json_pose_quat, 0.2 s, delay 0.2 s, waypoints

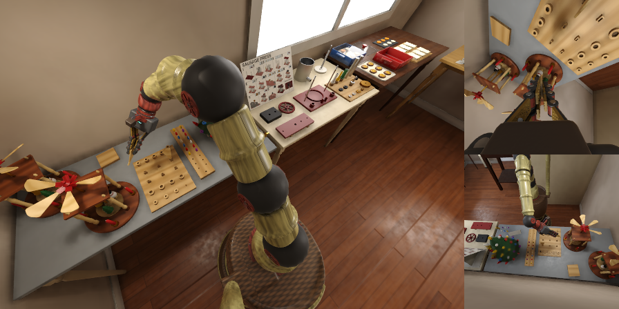R 583 398 990, -17 62 -77, -64 -66 -39, 3. Base. Camera 43 168 1590, 50 -21 -84, -38 -92 0
{"arm": {"position": [0.583, 0.398, 0.990], "rotation": [0.281, -0.892, 0.299, 0.192], "gripper": 0.003}, "base": [0.000, 0.000, 0.000]}

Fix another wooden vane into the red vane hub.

{"arm": {"position": [0.586, 0.433, 1.010], "rotation": [0.359, -0.881, 0.179, 0.249], "gripper": 0.000}, "base": [0.000, -0.001, 0.000]}
